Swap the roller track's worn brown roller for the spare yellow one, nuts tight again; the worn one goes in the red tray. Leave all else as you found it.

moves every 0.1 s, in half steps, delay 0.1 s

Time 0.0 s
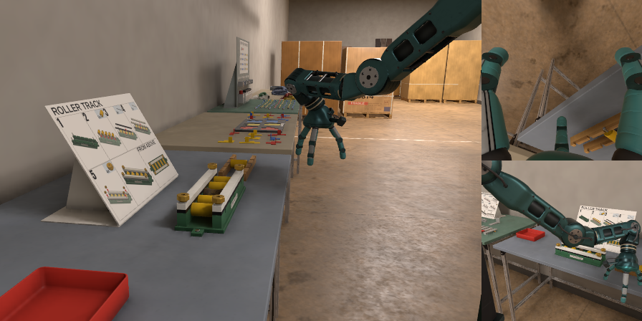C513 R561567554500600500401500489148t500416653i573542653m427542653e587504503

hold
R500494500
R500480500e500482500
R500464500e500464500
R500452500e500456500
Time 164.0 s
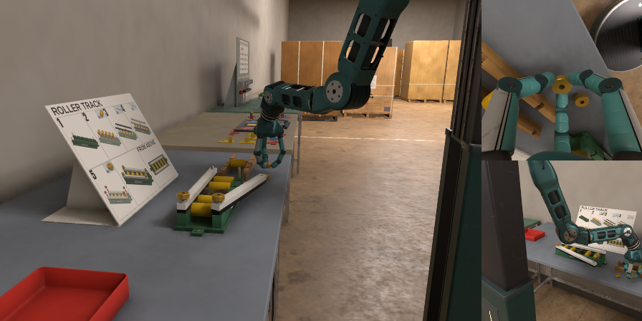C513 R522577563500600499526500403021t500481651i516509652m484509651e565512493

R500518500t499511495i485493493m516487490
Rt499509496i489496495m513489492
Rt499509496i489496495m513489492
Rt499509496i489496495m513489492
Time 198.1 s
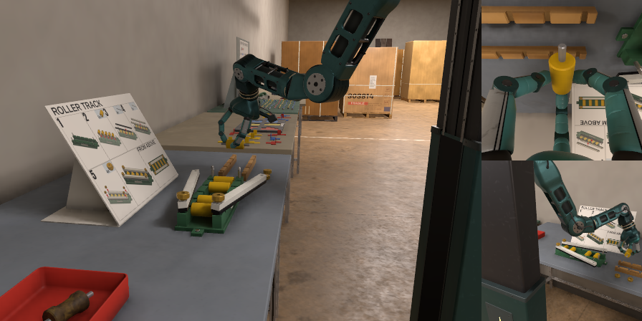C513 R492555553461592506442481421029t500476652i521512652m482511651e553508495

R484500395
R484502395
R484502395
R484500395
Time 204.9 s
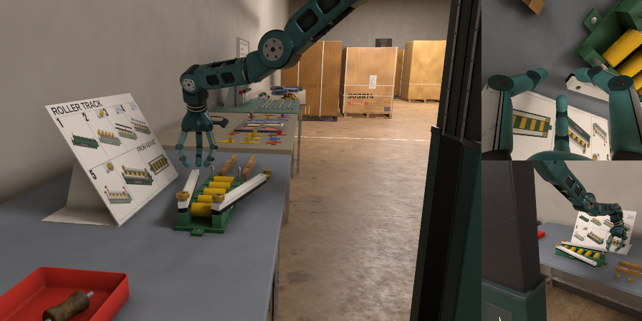C513 R468567530501597477502477403044t500470652i526515652m474515653e524488497

R500502498
hold
hold
R498508496m502499499
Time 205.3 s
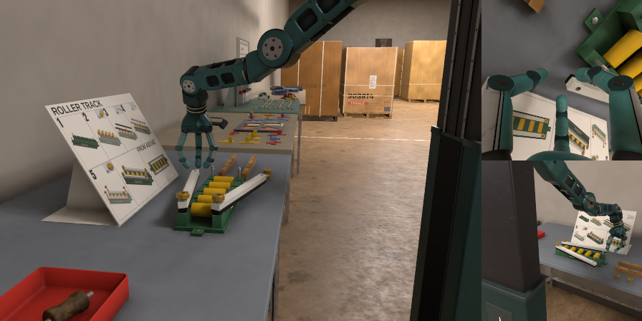C513 R468567530501597477503477403044t500470652i526515652m474515653e524487497

R498518490500500502500t500504499i495497499m506497498
R501524484t500502500i499499500m502499500
R501526484500500502500i499499500m502499500
R501522486t500504499i495497499m505497499
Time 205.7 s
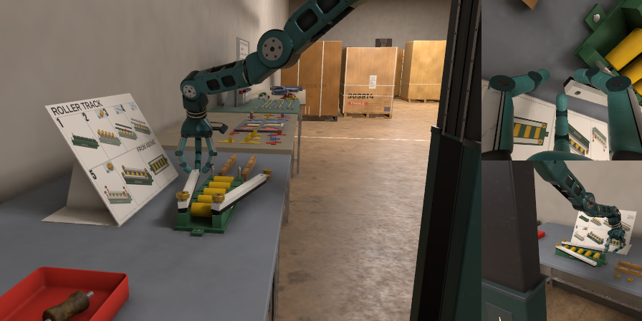C513 R468571528500597477503477403038t500472652i524514652m477513652e524488497

R500516490500500502500t500501500i499500500m501499500
R500510494i501500501m498501501
hold
Ri504502502
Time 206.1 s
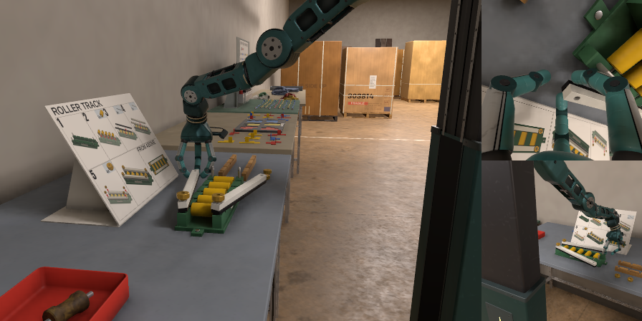C513 R467574526499597477503477403034t500474652i521512652m478513652e523487496

Ri504502501
Rt500502501i499500501m503498500
Rt500507500i494496500m508495499
Rt500512500i490494500m511494500
Rt500512500i490494500m511494500
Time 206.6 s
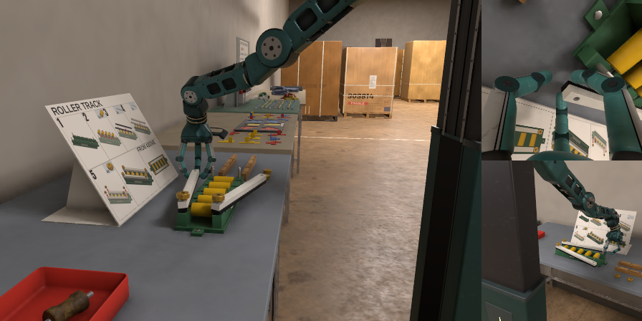C513 R468574526499597477503477403027t500478653i519511653m481511653e523487496

Rt500501499i497498498m503498498
Rt500503496i489494492m511494492
Rt500510492i480488485m520488485
Rt500516490i475486482m526485482
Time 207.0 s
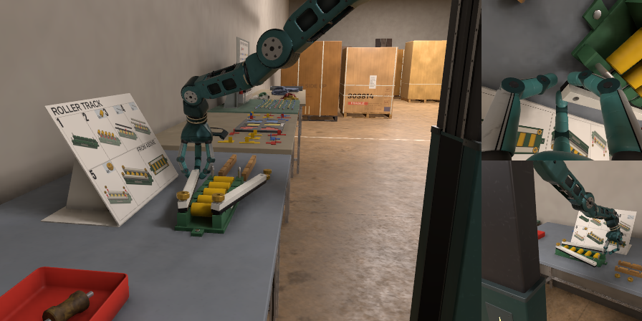C513 R468575526499597477503477403017t500486650i515509652m483510652e523488496

Rt500511493m525486483
Rt500504498
Rt500499501
hold
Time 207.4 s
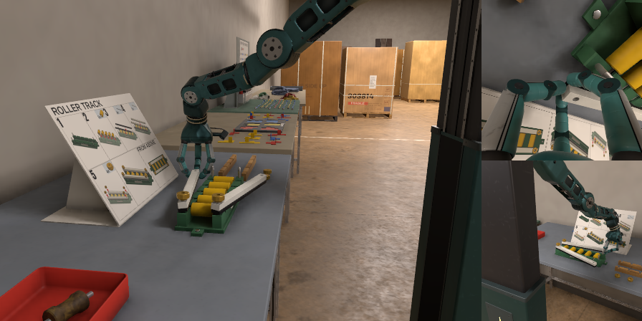C513 R468575526499597477503477403008t500498643i515508651m484509651e523488496

R500498502
R500494502502500498500
R498490502504500498500t500501500
R498482504506500502500
R504474502508500506500t500501499
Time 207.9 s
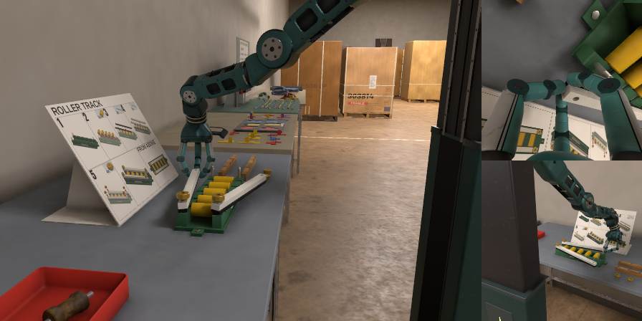C513 R468574526500598478503478402009t500497644i515508651m484509651e523488495

R510468500510502504500
R516468499510506502500
R520470499510508500500
R524472499510510500500
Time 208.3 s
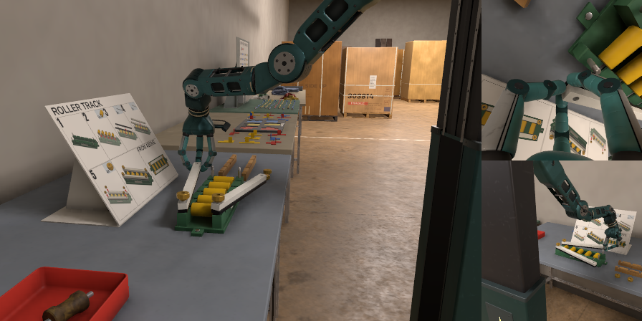C513 R469568525497599485501485401008t500497643i515508651m484509651e531497490

R528478499508510500500
R532484499504512498500
R532490499502512498500
R528494499502510500500
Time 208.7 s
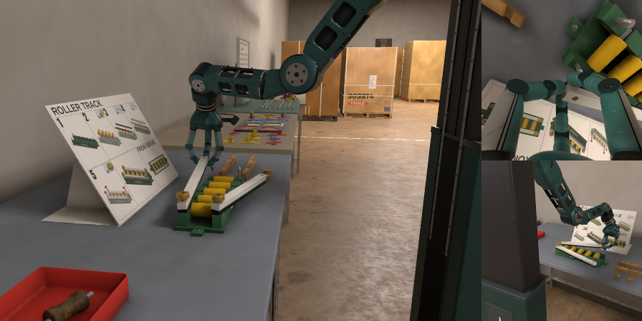C513 R475564525496599491494490401009t500497643i515508651m484509651e537502487

R522494501500508500500
R516494501500508500500
R510496502
hold
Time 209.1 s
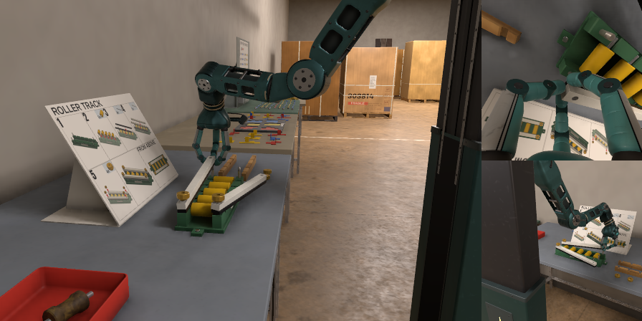C513 R480564524495600491487491401009t500497643i515508651m484509651e541505485

hold
hold
R500498504498500500500
R500500504
R500502504498500500500
